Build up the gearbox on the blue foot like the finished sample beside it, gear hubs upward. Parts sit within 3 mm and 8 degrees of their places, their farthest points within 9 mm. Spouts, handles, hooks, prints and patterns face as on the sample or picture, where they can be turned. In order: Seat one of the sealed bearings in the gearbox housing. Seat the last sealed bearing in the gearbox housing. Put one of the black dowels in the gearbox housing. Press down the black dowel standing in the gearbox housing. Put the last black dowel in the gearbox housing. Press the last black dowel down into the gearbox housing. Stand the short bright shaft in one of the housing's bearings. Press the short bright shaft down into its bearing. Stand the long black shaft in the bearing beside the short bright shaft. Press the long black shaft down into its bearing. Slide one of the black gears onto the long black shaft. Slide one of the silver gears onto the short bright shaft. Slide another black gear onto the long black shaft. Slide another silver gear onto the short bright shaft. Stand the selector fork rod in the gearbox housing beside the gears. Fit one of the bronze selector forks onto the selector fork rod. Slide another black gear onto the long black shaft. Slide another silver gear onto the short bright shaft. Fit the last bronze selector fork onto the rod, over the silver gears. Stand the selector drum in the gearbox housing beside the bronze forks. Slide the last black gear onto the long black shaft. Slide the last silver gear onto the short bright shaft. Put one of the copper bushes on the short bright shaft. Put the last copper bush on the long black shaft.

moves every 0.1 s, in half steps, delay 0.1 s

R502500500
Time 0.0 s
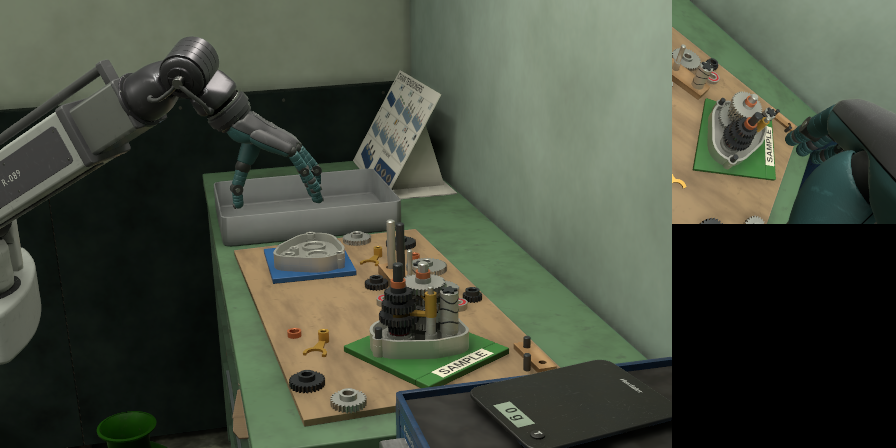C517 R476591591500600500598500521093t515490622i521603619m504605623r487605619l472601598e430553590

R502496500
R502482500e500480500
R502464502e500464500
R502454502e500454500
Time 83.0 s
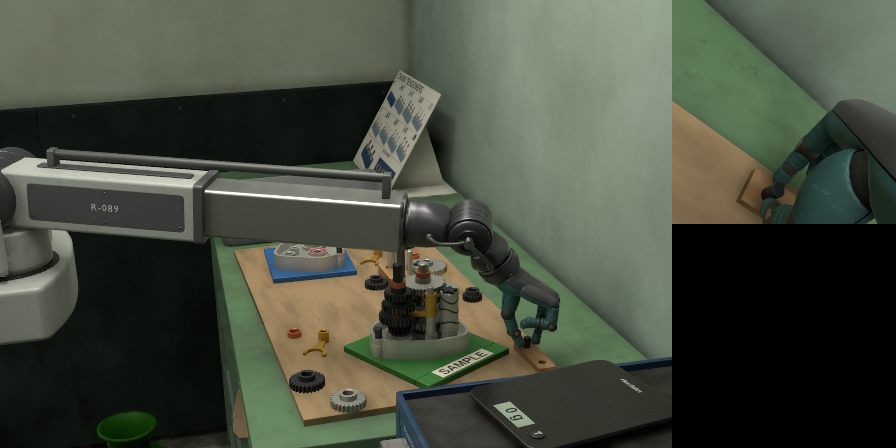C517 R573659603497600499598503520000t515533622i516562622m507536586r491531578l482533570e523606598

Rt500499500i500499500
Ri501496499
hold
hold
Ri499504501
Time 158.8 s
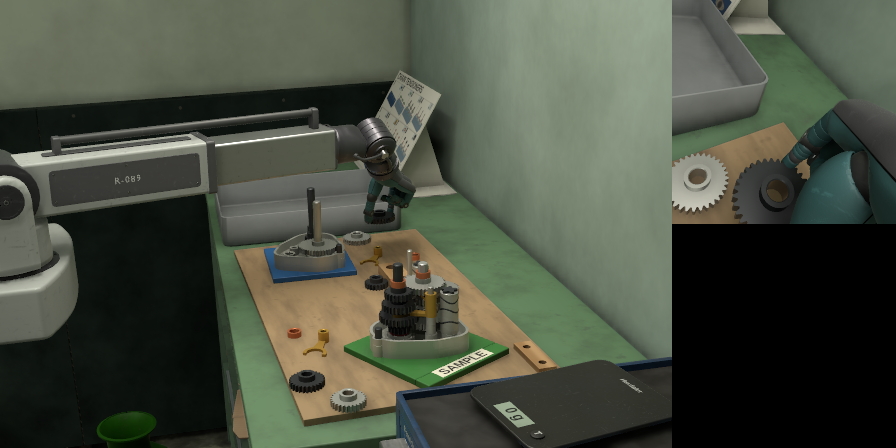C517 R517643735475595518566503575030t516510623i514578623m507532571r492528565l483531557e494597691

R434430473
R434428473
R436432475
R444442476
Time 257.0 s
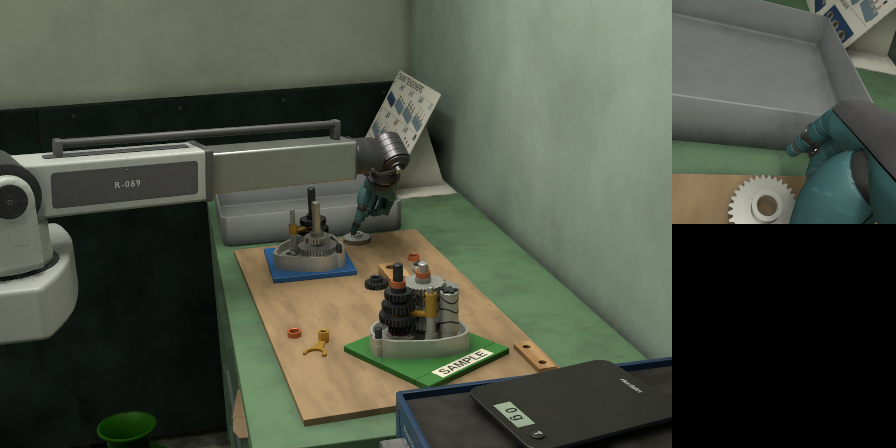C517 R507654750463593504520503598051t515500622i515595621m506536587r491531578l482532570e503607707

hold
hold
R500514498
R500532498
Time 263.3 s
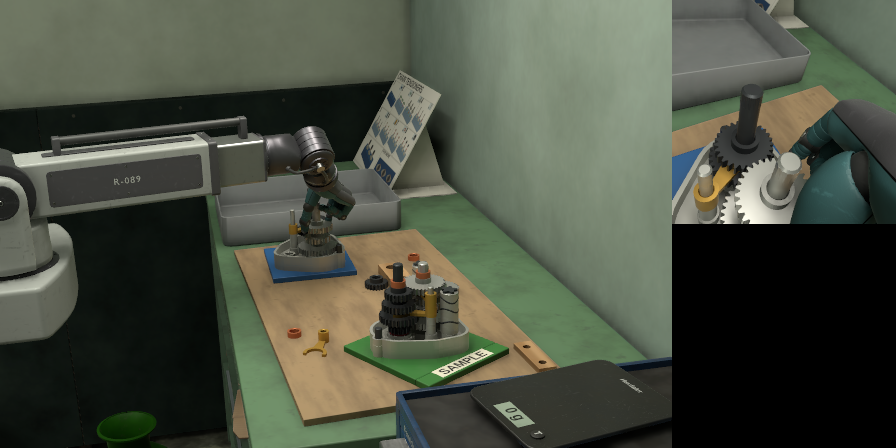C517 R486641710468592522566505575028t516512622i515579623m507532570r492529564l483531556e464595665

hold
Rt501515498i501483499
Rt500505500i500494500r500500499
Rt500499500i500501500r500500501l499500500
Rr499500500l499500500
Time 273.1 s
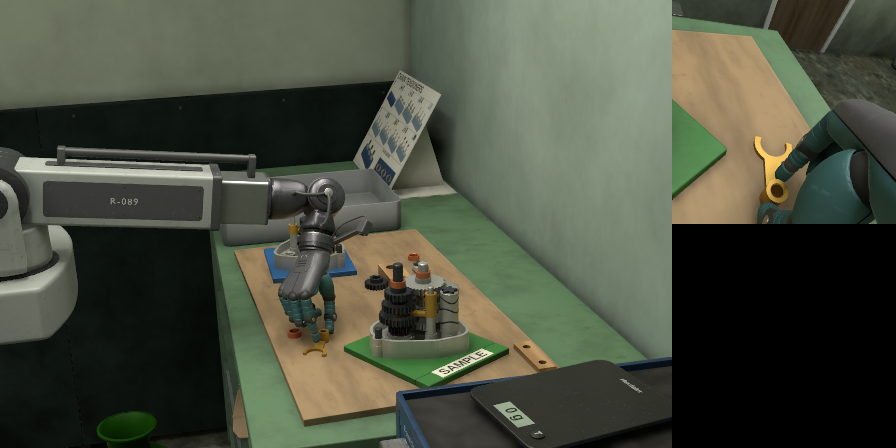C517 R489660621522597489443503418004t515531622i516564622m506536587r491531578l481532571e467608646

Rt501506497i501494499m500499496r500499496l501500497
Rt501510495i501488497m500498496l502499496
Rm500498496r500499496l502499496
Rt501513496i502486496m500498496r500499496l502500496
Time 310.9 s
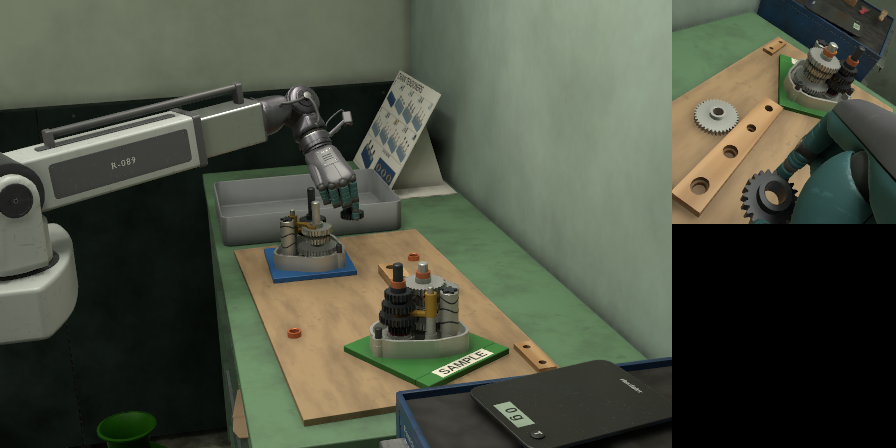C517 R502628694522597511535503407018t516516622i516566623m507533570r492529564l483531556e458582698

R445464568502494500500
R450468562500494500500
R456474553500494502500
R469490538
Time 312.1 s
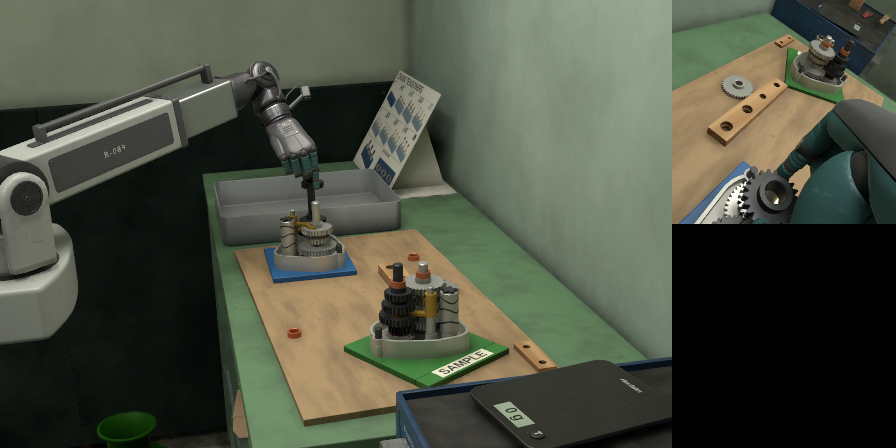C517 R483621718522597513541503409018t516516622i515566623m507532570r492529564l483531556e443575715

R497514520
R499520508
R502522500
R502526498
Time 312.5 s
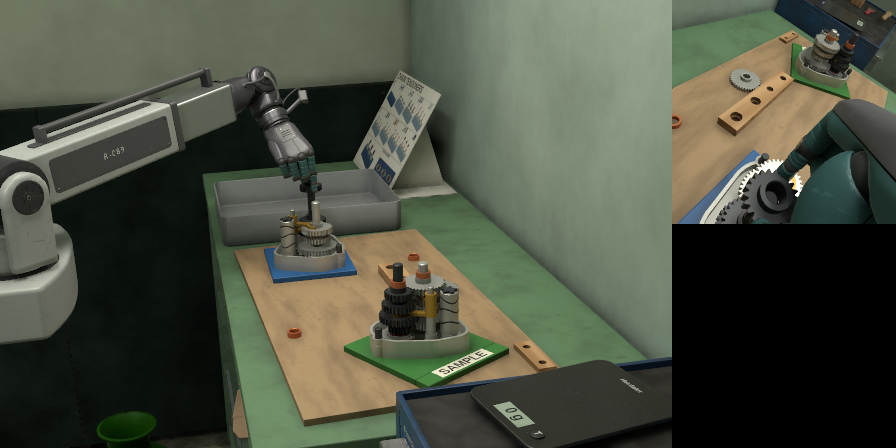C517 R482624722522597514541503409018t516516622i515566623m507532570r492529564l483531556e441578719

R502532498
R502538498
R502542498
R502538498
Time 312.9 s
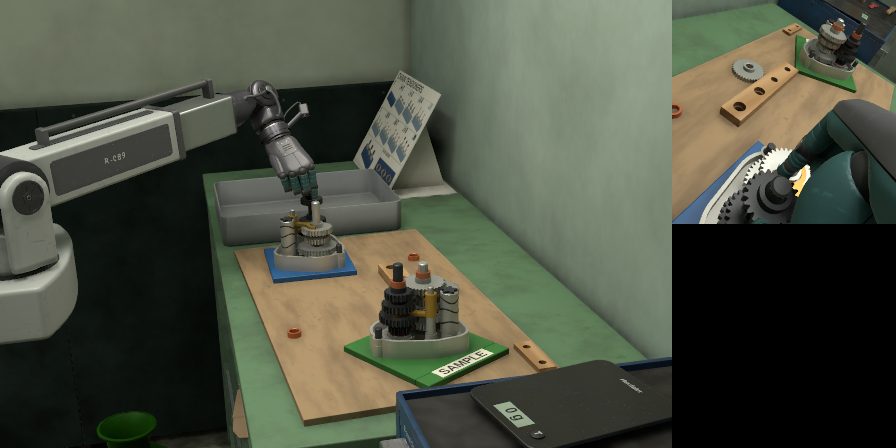C517 R483632722522597514541503409018t516516622i515566623m507532570r492529564l483531556e441584719

R502530498
R502516498
hold
hold
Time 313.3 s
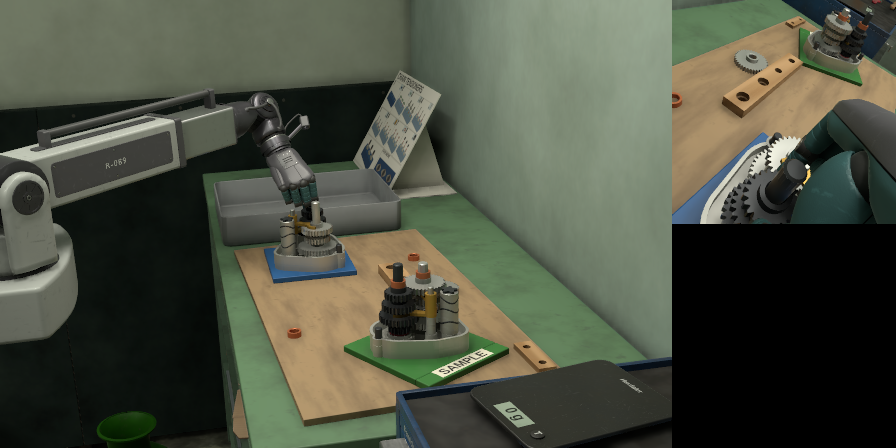C517 R483637722522596514541504409018t516516622i515566623m507532570r492529564l483531556e441590719

hold
Rt501510498i501489498
Rt500499500i500499500r500500499
Ri500501500r500500499
Rr499500500
Rt500499500i500501500r499500500
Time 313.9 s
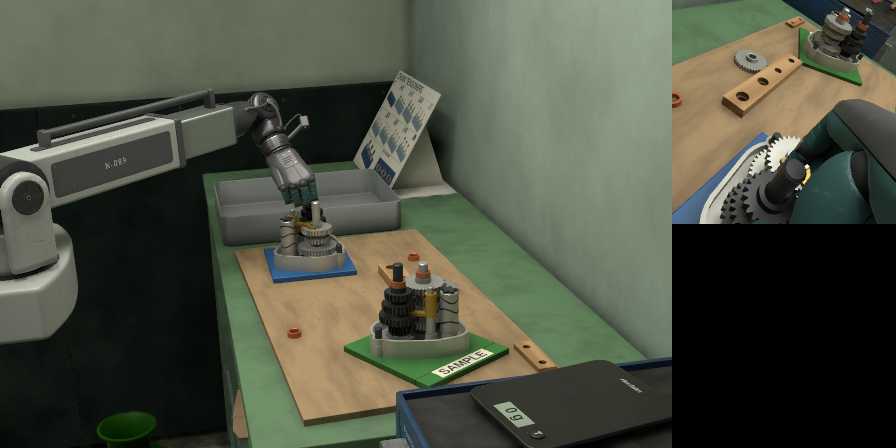C517 R482637722522597514541504409020t516515622i515567623m507532570r492529564l483531556e441590719

Ri500501500r500501500
Rt500498500i500502500r501500500
Rt500498500i500502500
R502492500r500500499
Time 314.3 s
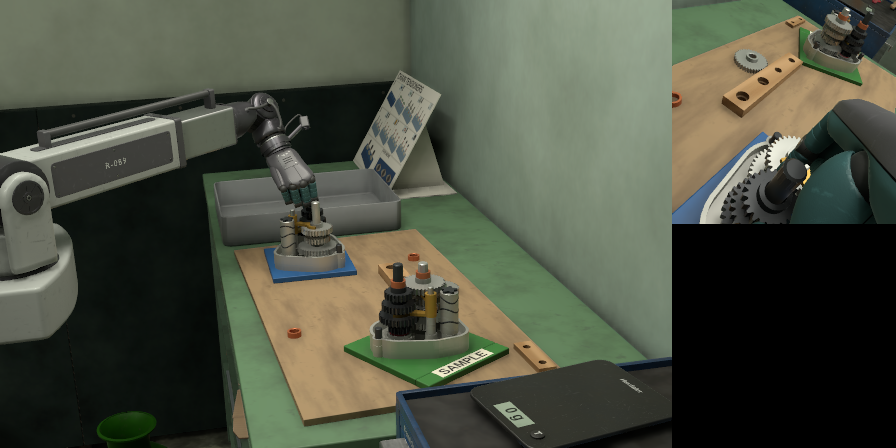C517 R482637722522597514541504409022t516513622i515569623m507532570r492529564l483531556e441590719

R502476500t499502500i500504500m500501508r499500503l500500506
R502458498t499504500i500505500m500501507r499499506l500500505
R502444498t499505500i500505500m499502512r499501509l499501510
R502442498t499504500m499502507r499501507l500500505
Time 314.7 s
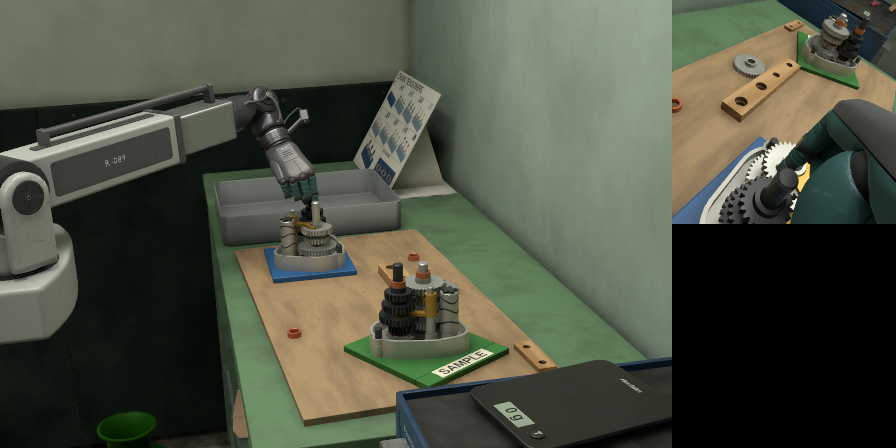C517 R482632722522597514541504409024t516514622i515573623m507533575r492529568l483531560e441585719

R504450500t500504500m499502506
R504466498t500503500m500501503r500501503l500500505
R502484498m500501503r500501503l500501506
Rm500501503
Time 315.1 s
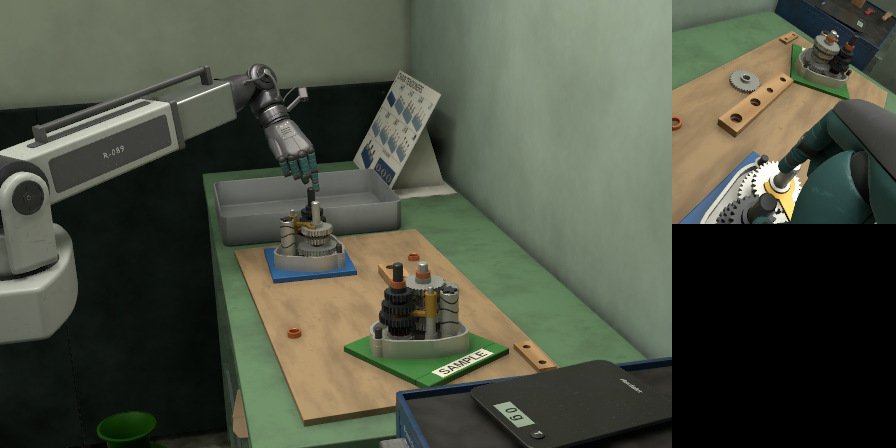C517 R483622722522597514541504409022t515518622i515575623m506535583r491530575l482531566e442577719

Rm500501503r500501502l500501502
Rl500501501
R506494498t500501500
R511476491t500497500i500503500
R523470480t500494500i500507500
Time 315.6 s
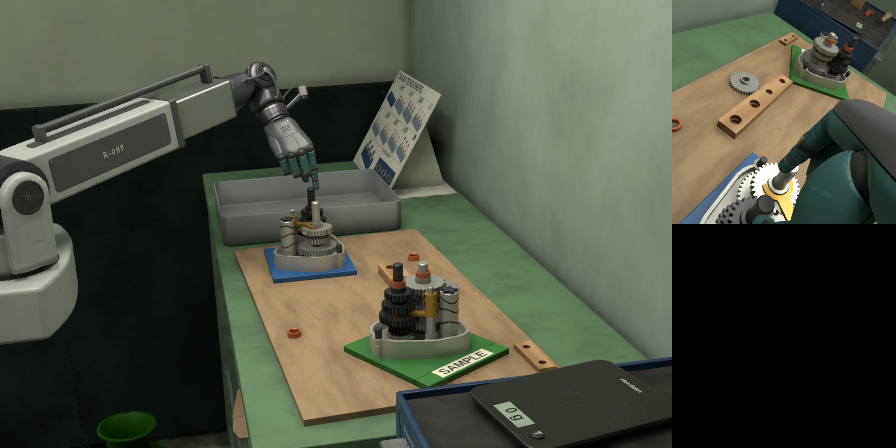C517 R483621722522597514541504409021t515519622i515575623m506536586r492531578l482532570e442576719

R541490463500498498500t500490500i500510500
R558518450500496498500t500489500i500511499
R566536441502496498500t500488500i500511499
R571542437502496498500t499488500i500511498
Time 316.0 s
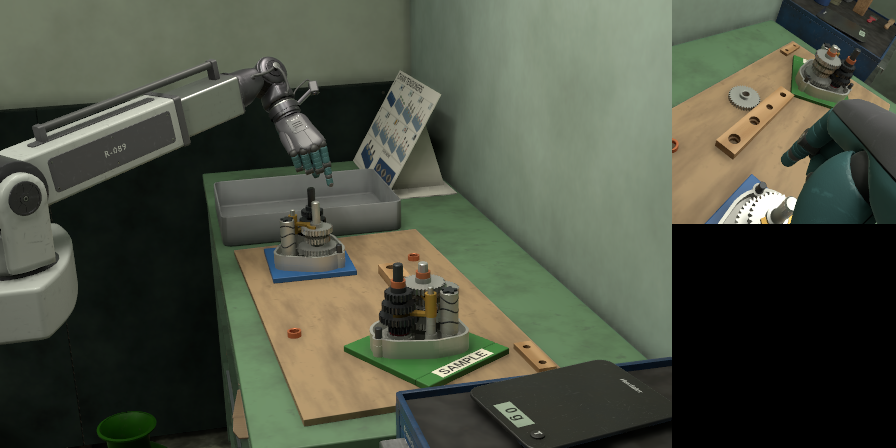C517 R491619715523596514542503409034t516511622i515585623m506536586r492531578l482532570e448574713

R571542437t499488500i500511498
R571544437500496498500t500491500i500508498
R572544439
R571544437500496498500
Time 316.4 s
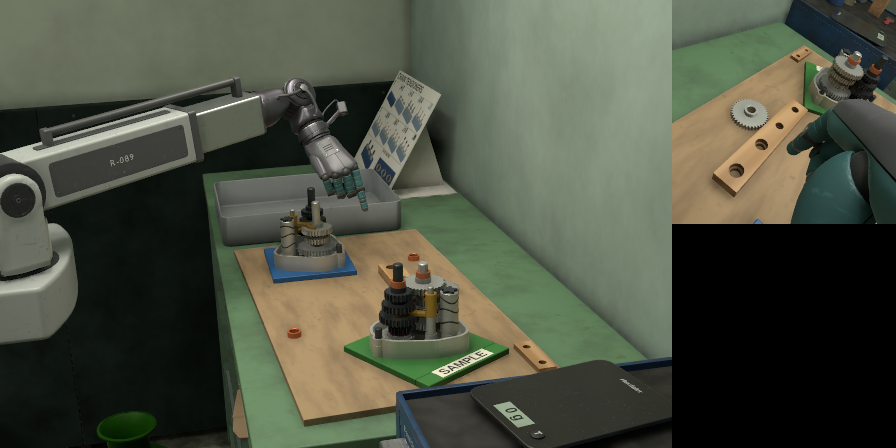C517 R506628701523596516545504411055t515497622i515598620m506536586r492531578l482532570e460582701

R573542436502496498500
R571542437502498496500
R571542437500498496500
R569544437500496498500
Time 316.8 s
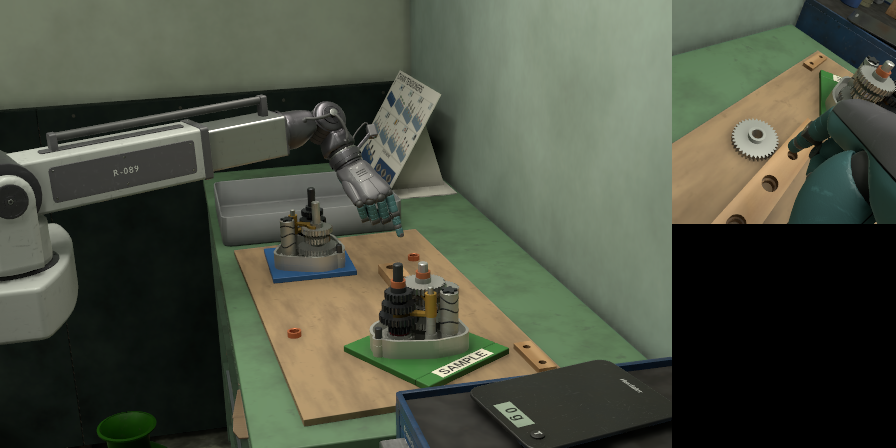C517 R522638688524596517547504412058t515494622i515599620m506536586r492531578l482532570e473590689

R571544437502496498500
R568542439502496498500
R562538445
R549536456500498498500
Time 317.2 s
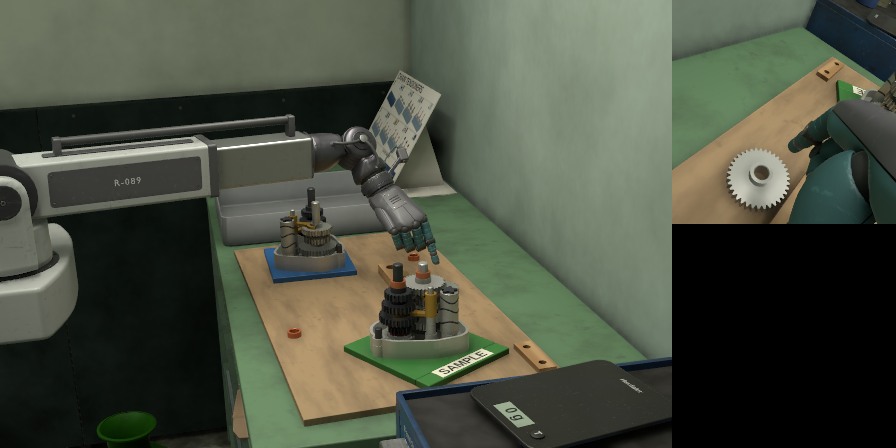C517 R536647675524595518550504413058t515494622i515599620m506536586r492531578l482532570e485598678

R532534472
R517530485
R508516493
hold
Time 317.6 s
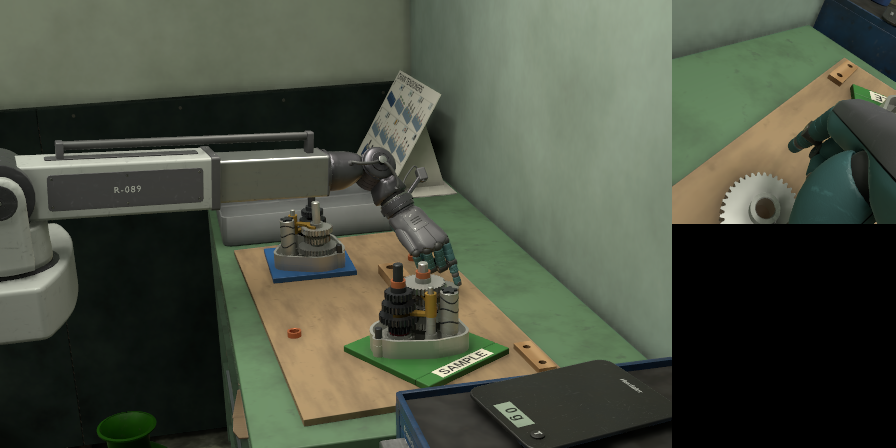C517 R544654668525595519551504414058t515494622i515599620m506536586r492531578l482532570e492605672

hold
hold
R500514500
R498530502
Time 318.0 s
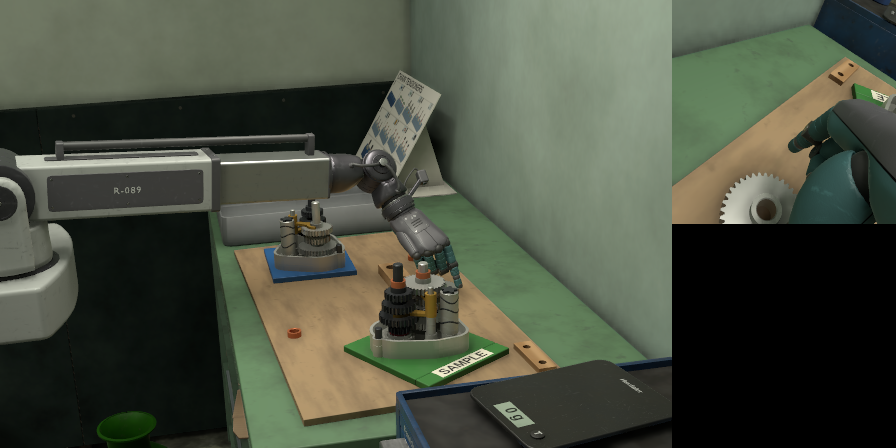C517 R544655668525595518551503414058t515494622i515599620m506536586r492531578l482532570e492605672

R498536502
R500530500
R502518498
hold
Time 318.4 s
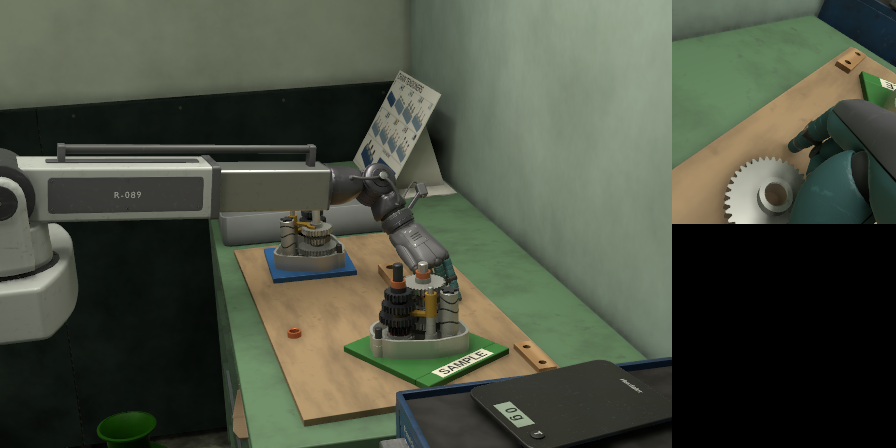C517 R544662668525595518551503414058t515494622i515599620m506536586r492531578l482532570e492611672

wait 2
Rt499503500i500497501
Rt500506500i500494502
Rt500510500i500491502
Rt500512500i500489502
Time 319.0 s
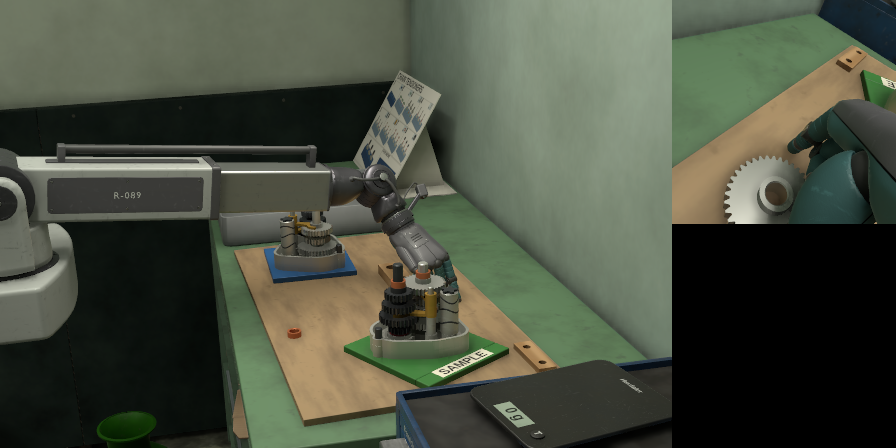C517 R544662668525595519551504414057t515494622i515597621m506536586r492531578l482532570e492611672

Rt499512500i500489502
Rt499512500
Rt499500500i500491501
Rt499500500
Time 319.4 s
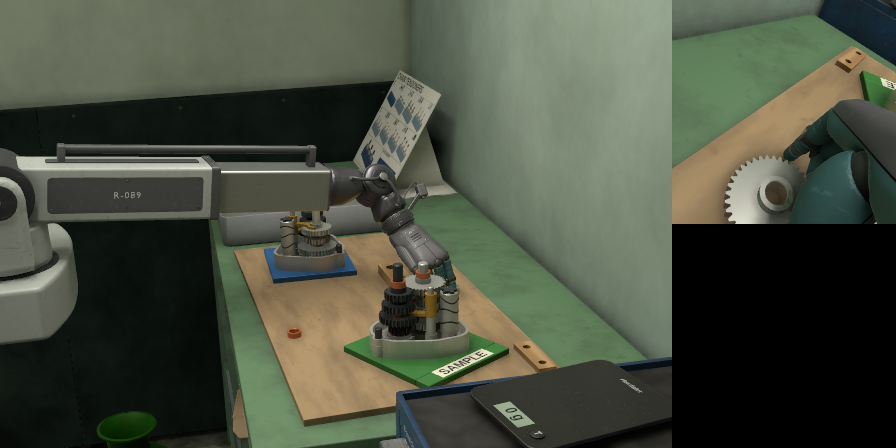C517 R544662668525595519551503414045t516502622i515588622m506536586r492531578l482532570e492611672

Rt500507501i500493501m500500499r500499498l501500499
R500504500500500500500t500516500i501486501m500498496r500499496l501499496
Rt500522499i501481500l502499496
Rm500498496r500499496l502499496
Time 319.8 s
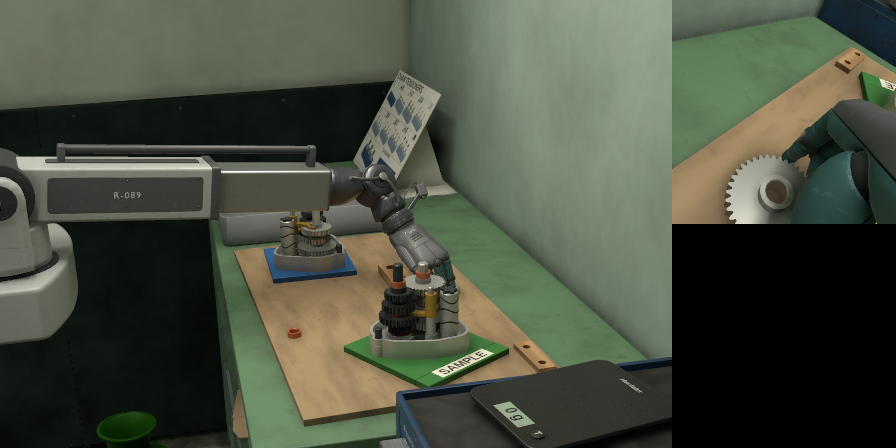C517 R544662668525595518551503414041t516503622i516583623m506536585r492531577l482532569e491611672

Rt500522498i501482499m500498496r500499496l502500496
Ri501481499m500498496r500499496l501499496
Rt500522498i501480499m500499496r500499496l501499496
Rm500499496r500499496l500499496
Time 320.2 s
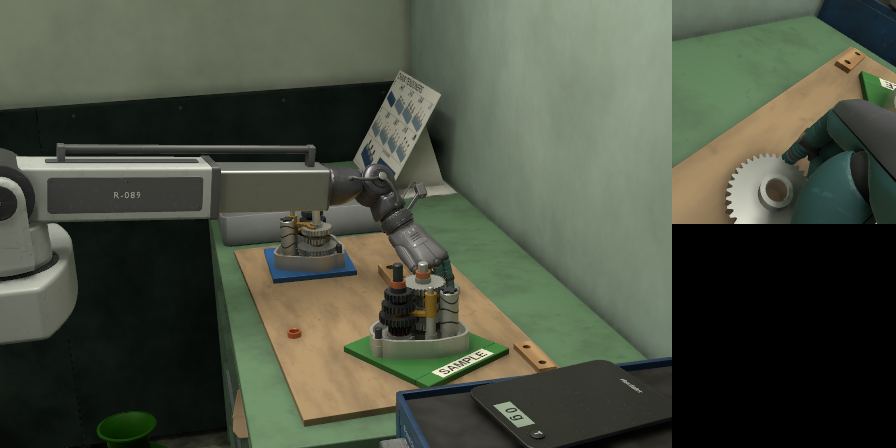C517 R544661668525595518551503414037t516506622i516582623m506533580r492530573l484531563e491611672

Rm500499496r500499496
R502494498t500522497m500499496r500499496l500500498
R502472500500498500500m500499496r500499496l500501498
R496452504500492500500
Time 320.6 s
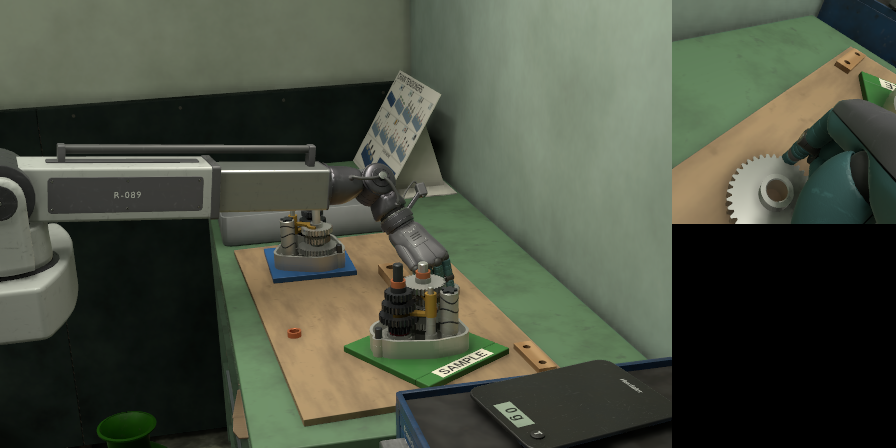C517 R544661668525595518551503414035t515506622i515582623m507532575r492528568l483530559e491611672

R485444509500484500500m500500497r500500496l500501499
R475450514500474500500
R469464520500468500500
R468474522500466500500t502521498m500501498r500501498l501500500
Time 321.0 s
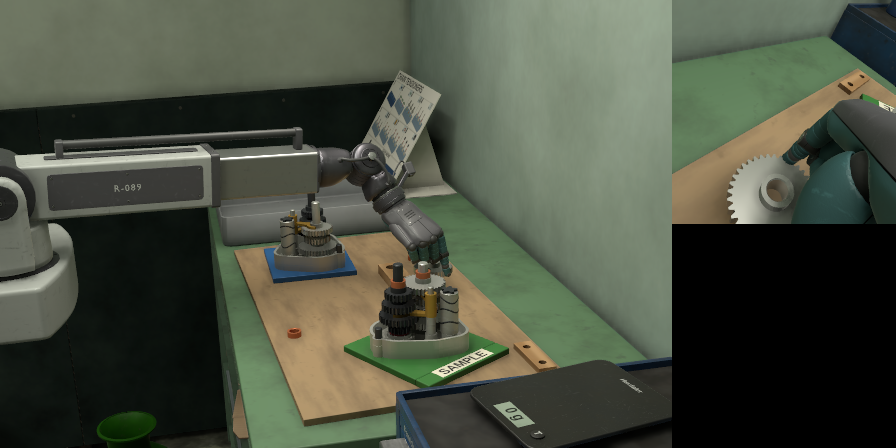C517 R540650671522595521563503422035t515507622i515582623m507531572r492528565l483531557e487602671

R466476523500464500500
R467476520502464500500
R468476522502464500500
R468478522502464500500
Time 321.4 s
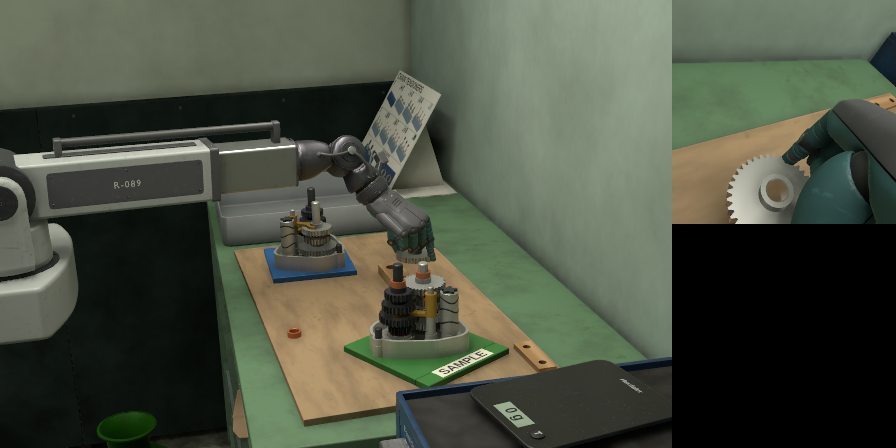C517 R532645677516595527581503442036t515506623i515582623m507532570r492529565l483531557e478598668

R468478522500464500500
R468476522500464500500
R468474522502464500500
R468476522502464502500
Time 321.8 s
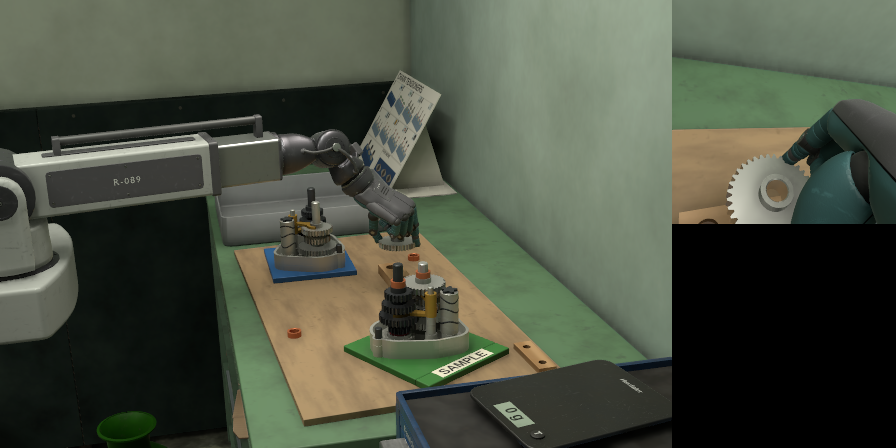C517 R524640682508595529594502466036t515506623i515582623m507532570r492529565l483531557e471594665

R468478522500464502500
R468476522500464500500
R468476522502462500500
R468478524502462502500
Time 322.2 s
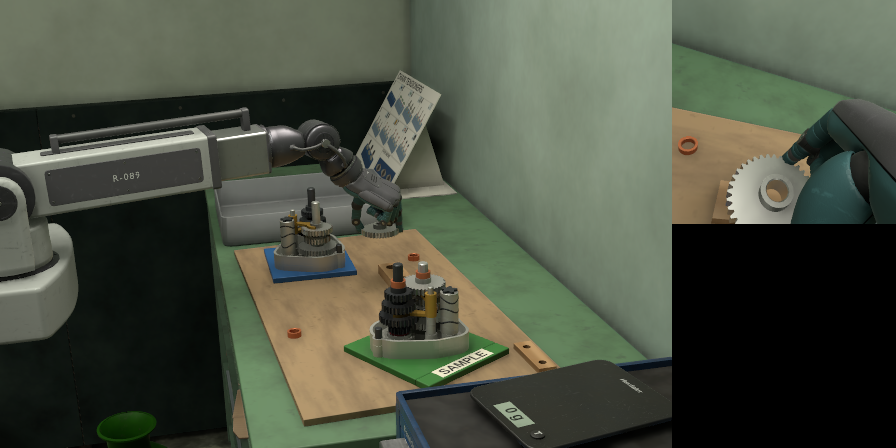C517 R516636688500595530600502493036t515506623i515582623m507532570r492529565l483531557e466590662

R468478524502464502500
R468476524502464502500
R468476522500464502500
R468476522500464502500
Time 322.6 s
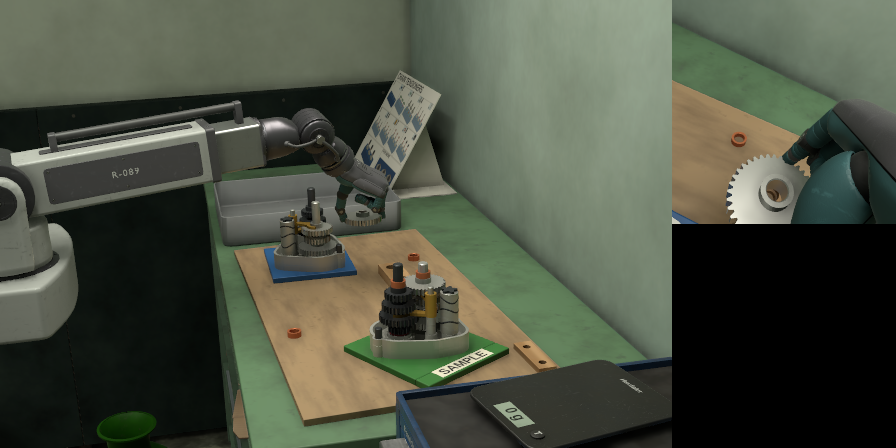C517 R509631694491595529598503521036t515506623i515582623m507532570r492529565l483531557e464586661

R468476524500464502500
R470476524502464502500
R470478522502466502500
R473480520500470500500
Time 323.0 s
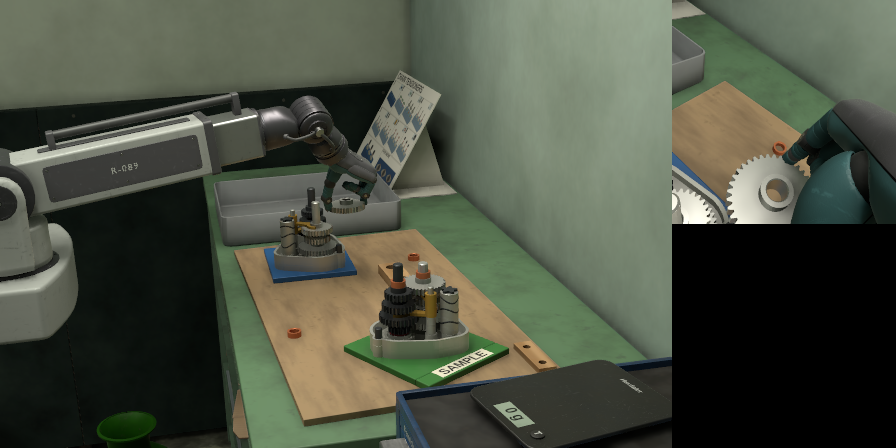C517 R501626699483595526588503546036t515506623i515582623m507532570r492529565l483531557e464582661

R481484515500476500500
R489490509502486502500
R496496502502494502500
hold
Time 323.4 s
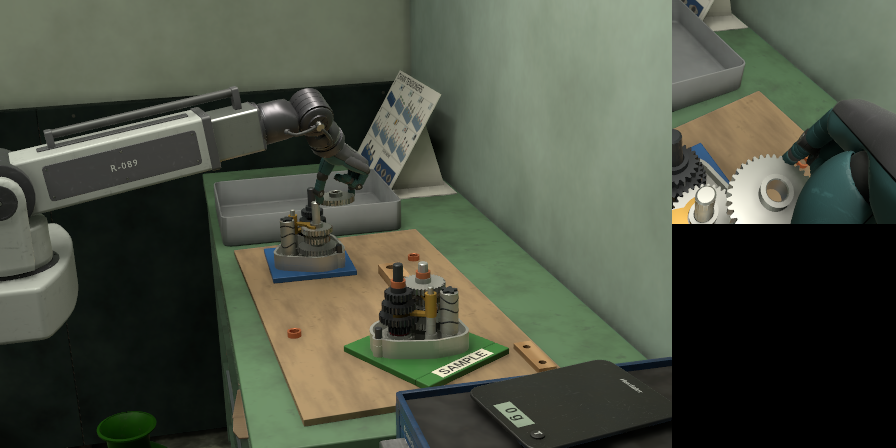C517 R497624702480595523581503559036t515506623i515582623m507532570r492529565l483531557e464579662

R502498498
Rt503521497r499500498
R492498505
R475500516500502502500
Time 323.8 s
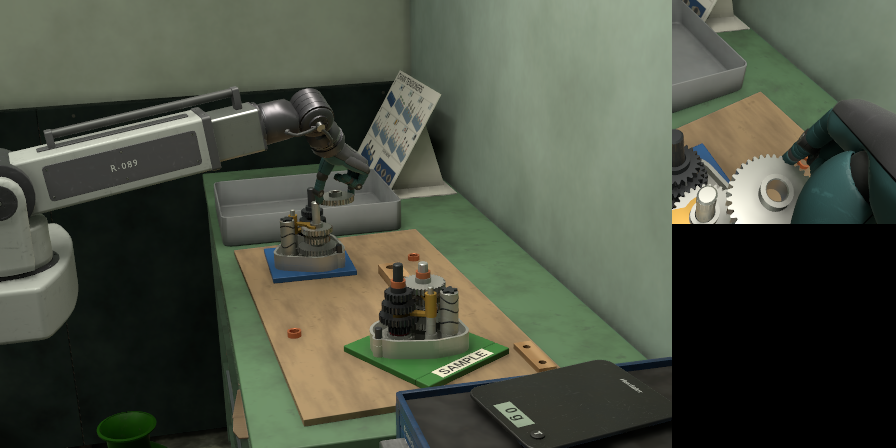C517 R496624702479595523580503560036t516506623i515582623m507532570r492529564l483531557e464579662

R462500527500502504500
R458500529
R466504523502502502500
R481512511
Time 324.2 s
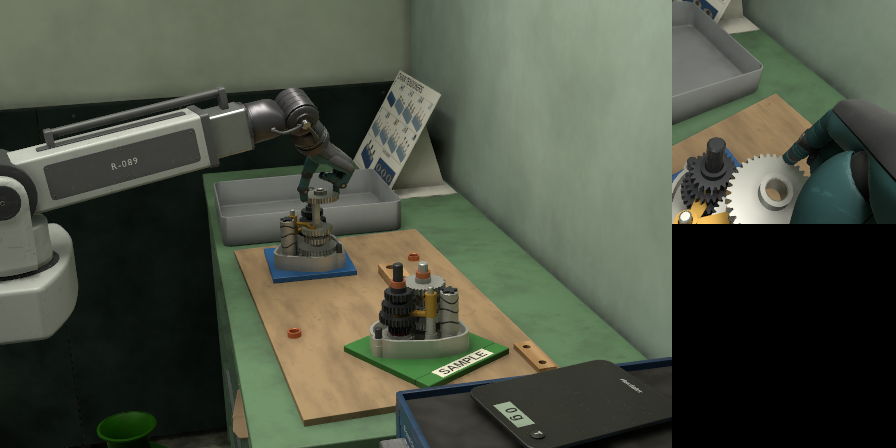C517 R488624708478595524581504559036t517506623i515582623m507532570r492529564l483531556e458580666

R494520504500500502500t500521497
R502524500
R504528500
R504532498
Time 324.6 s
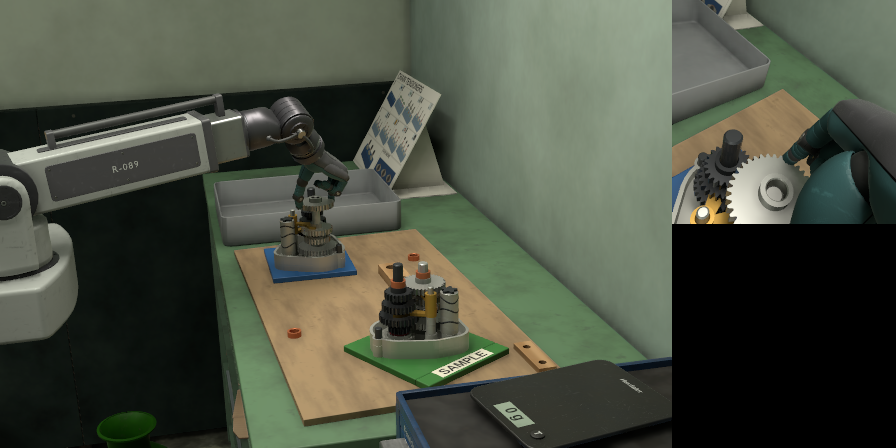C517 R486629710477594524581505558036t516506623i515582623m507532570r492529564l483531556e455583668

R504532498
R502530498
R502522498
R502510498
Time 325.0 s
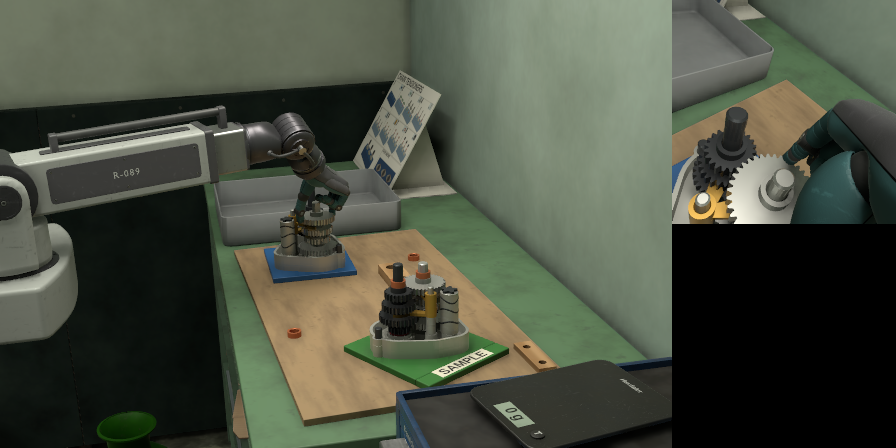C517 R486636710477594524581505558036t516507622i515582623m507532570r492529564l483531556e455589668

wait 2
Rt500516499i501485500r500500499
Rt500505500i500495500l500500501
Rt500499500i500501500r499500500l499500500
Rr499500500l501500500
Rt500499500i500501500r500500499l501500500
Rr501500500l501500500
Rt500498500i500502500
hold
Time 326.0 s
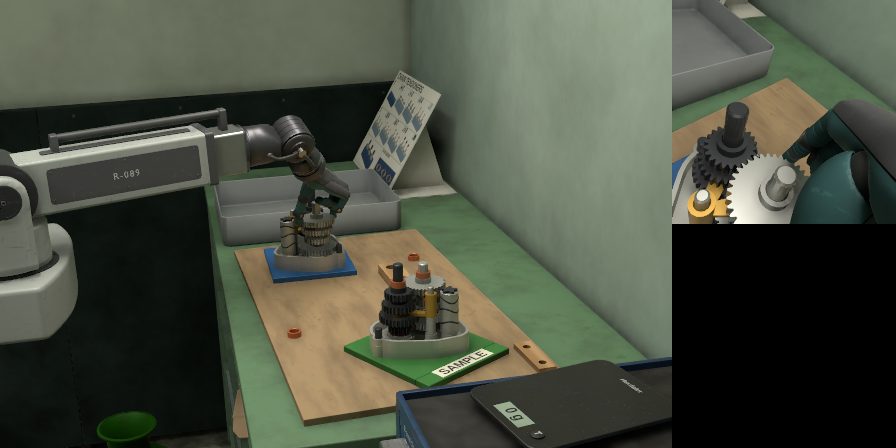C517 R487637710477594524581505558040t516503623i515585623m507532570r492529565l483531556e455590668

hold
Rt500501500i500502500m500501507r499500503l500500502
Rt499502500i500502500m500502509l500500508
R502488500i500503500m500502509r499502509l500499509
R502474500t499502500m500503509l500501509
R502462498m500502507r500501504l500501506
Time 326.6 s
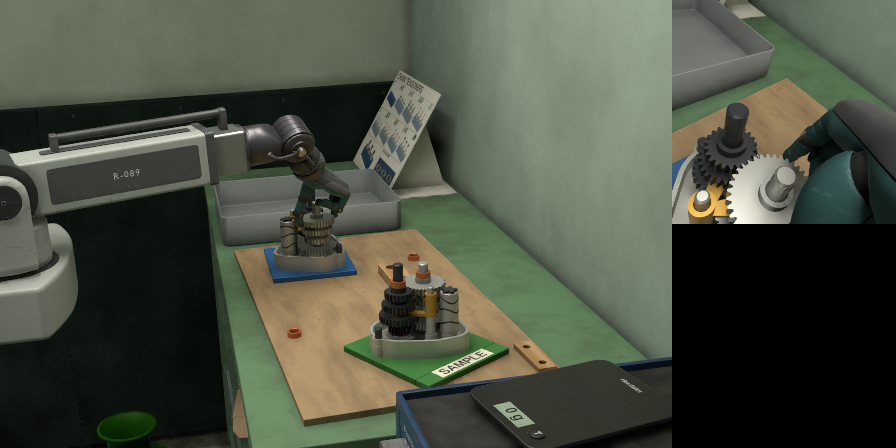C517 R487636710477594524581505558042t515504623i515588622m507534578r492529570l483530562e455590668

R502456498t500501499m500502506r500501503l500501505
R502460498m500501504r500501503l500501504
R502468498
R502482498
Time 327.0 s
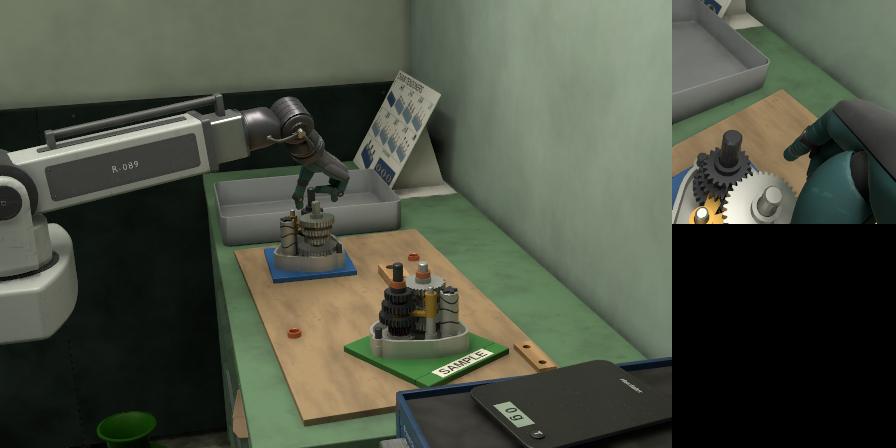C517 R487627710478595524581505558042t515505622i515589622m507536585r492531576l482531568e455583668

Rl500501502
hold
hold
R512480501t500502500i500496500
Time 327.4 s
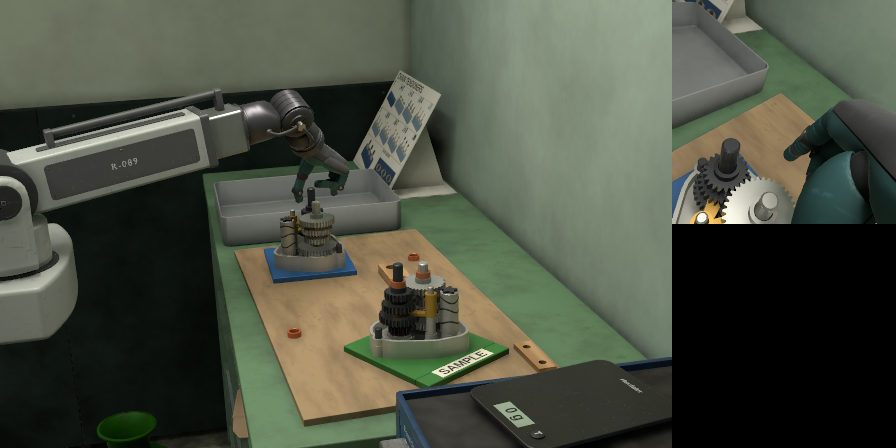C517 R487625710477594524581505558042t515505622i515589622m507536586r492531578l482532570e455581668

R526466502t500506501i500493501
R550486504502500500500t500509500i500490500
R575518506t500510500i500490500
R589538507504498502500i500494500
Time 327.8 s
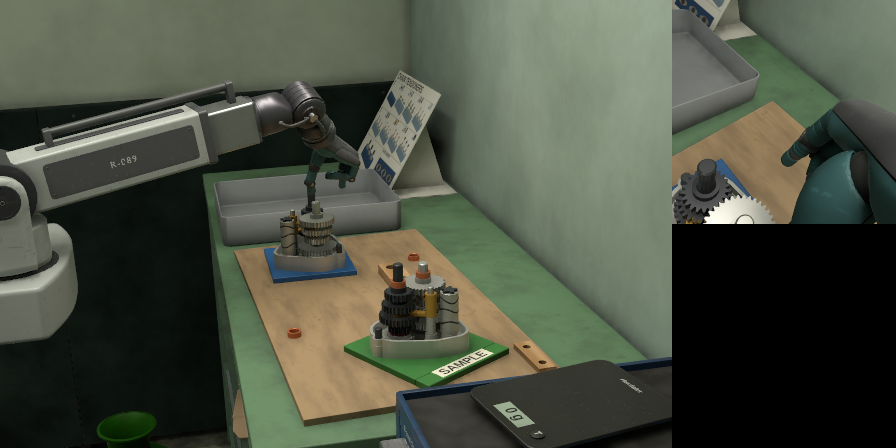C517 R494622711477594525581504558032t515512622i515581623m507536586r492531578l482532570e461578669

R595546507t500505500i500495500
R597548509502500500500t500504500
R597548509502500500500t500496500i500496500
R595550507504500500500t500501499i500491499m500499497r500499497l501500498
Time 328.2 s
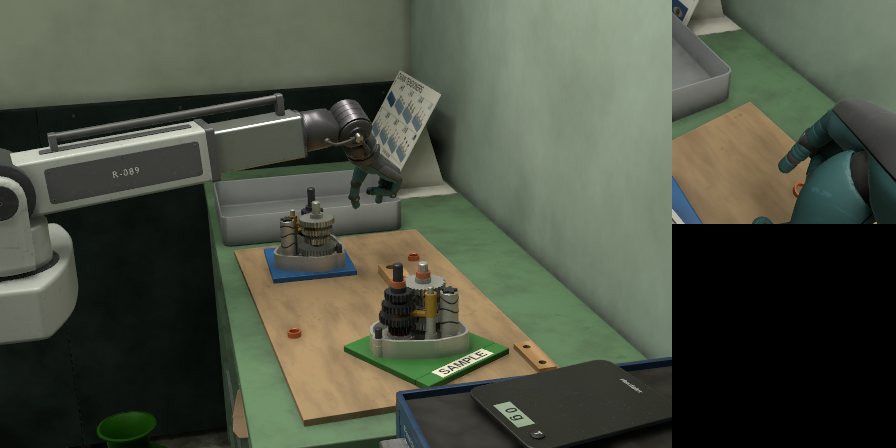C517 R515632713476593526580504559022t515519622i515575623m507536586r492531578l482532570e481585671

R591554507504500500500t500498500i499500500m499500500r499500500l500500501
R575566506t500503500
R556576504t500503501m500501502r500500501
R534570501t500504500i501498500m501500500r500500499l501500500
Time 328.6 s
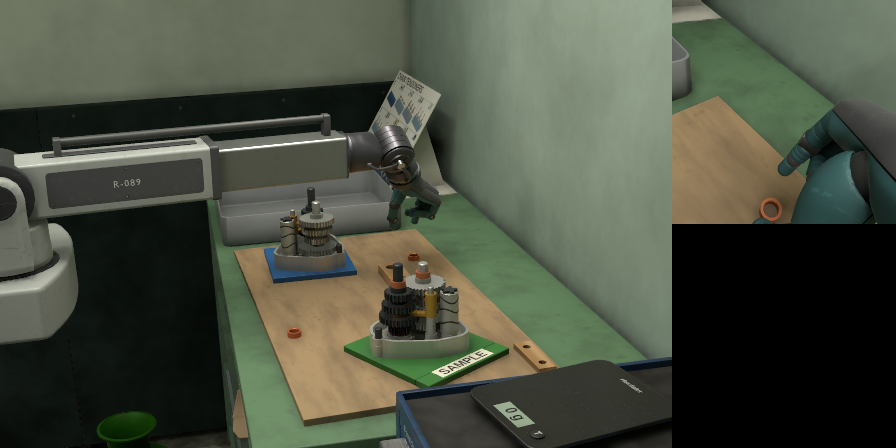C517 R533645715475593528580504560022t515518622i515573623m506536586r491531578l481532570e500596673

R514552501t499501500i500501500m500500501r500500499l501501500
R502530500t500501500
hold
Rl500500501
